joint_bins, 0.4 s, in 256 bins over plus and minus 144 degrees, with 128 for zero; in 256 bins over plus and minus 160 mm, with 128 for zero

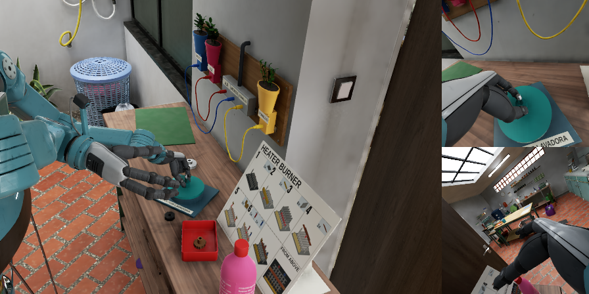R joints 124 20 -115 132 -141 112 30, 507 -108 449, 92 30 -25, 31 -95 -3, 96, tips 15 -12 123, 21 106 124, 4 106 125. L joints 18 31 -20 96 0 -72 98, 535 348 63, 36 -24 -90, -43 -90 7, 9, tips 20 -29 124, 21 -61 126, 7 -45 62. Torso joints 327. Base. Camera 559 -697 877, 7 84 -54, 100 -6 5

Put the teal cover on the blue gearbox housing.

128 128 128 128 128 128 128 255 128 128 128 128 128 128 128 128 128 128 128 128 128 128 128 128 36 127 145 133 130 110 134 128 128 128 128 128 128 128
